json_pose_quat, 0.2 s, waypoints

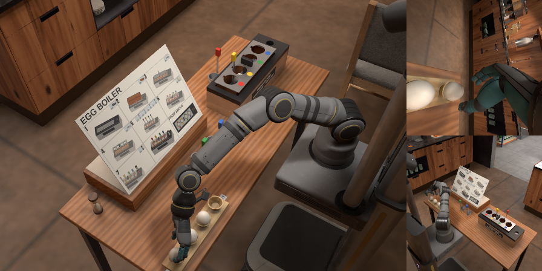R 304 554 97, 27 27 -93, -71 71 0, 54, tips 12 6 105, 18 72 105, 4 73 105. Base. Camera -34 925 1180, 35 -54 -77, -84 -54 -1
{"arm": {"position": [0.304, 0.554, 0.097], "rotation": [0.178, -0.374, 0.907, 0.073], "gripper": 0.054, "thumb": [0.012, 0.006, 0.105], "index": [0.018, 0.072, 0.105], "middle": [0.004, 0.073, 0.105]}, "base": [0.000, 0.000, 0.000]}

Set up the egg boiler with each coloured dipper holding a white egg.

{"arm": {"position": [0.304, 0.554, 0.091], "thumb": [0.012, 0.007, 0.105], "middle": [0.004, 0.072, 0.105]}}
